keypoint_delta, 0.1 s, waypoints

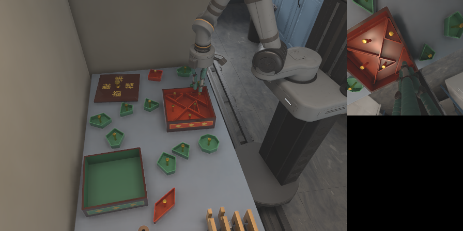R 113 764 900, 0 100 0, -38 0 93, 16. Base. Camera 856, 0 73 69, 100 0 0

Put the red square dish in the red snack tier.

R472478526505500487497501510 B500500500
